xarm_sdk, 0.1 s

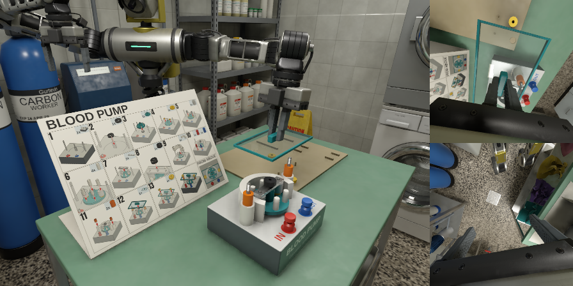R 295 -171 314, 0 0 -100, 0 100 0, 110. L 477 472 195, 10 -9 -99, 60 80 -1, 13. Base. Camera 1110 396 440, -91 -11 -40, -12 99 1
right.set_servo_cartesian([295.3, -171.1, 313.6, -180.0, 0.2, 179.9])
right.set_gripper_position(850)
left.set_servo_cartesian([476.8, 471.7, 195.1, -179.3, 7.9, 142.9])
left.set_gripper_position(103)
base.move(0.0, 0.0, 0.0)

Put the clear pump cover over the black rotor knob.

right.set_servo_cartesian([295.3, -171.6, 314.0, -180.0, 0.2, 179.9])
left.set_servo_cartesian([526.5, 465.7, 201.1, -180.0, 7.9, 143.3])
left.set_gripper_position(0)
